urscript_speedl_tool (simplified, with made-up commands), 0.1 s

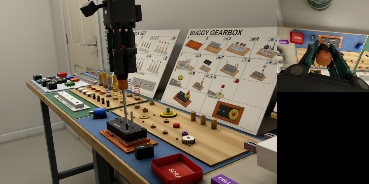R -42 88 641, 0 100 0, -32 0 95, 30. Camera 291, -1 24 97, 100 6 0

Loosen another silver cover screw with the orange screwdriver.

speedl(in_tool([0.000, 0.000, 0.000, 0.00, 0.00, 1.13]), a=5)
rq_move(207)
